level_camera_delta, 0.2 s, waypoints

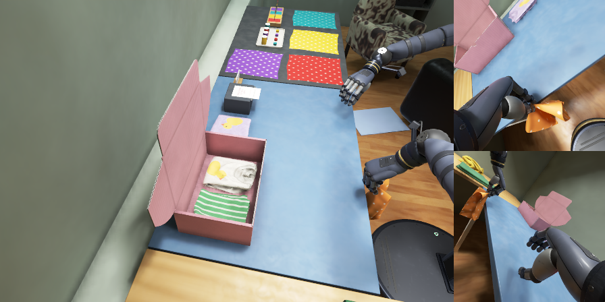R 502 711 923, -34 88 -32, -64 -47 -61, 50, tips 15 14 124, 21 79 125, 4 79 125, -12 80 122, -27 82 109. L 465 731 532, 21 98 -6, 95 -21 -25, 0, tips 13 -41 125, 23 -52 126, 2 -48 125, -13 -47 122, -28 -49 109. Base. Camera 1588, 0 73 68, 100 1 0

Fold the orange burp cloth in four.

R500500500500500500501t500501500i500500500m500500500r500500500l500501500 L476510505500500500500t508459477i496525488m503509495r500500500l500499500 B500500500
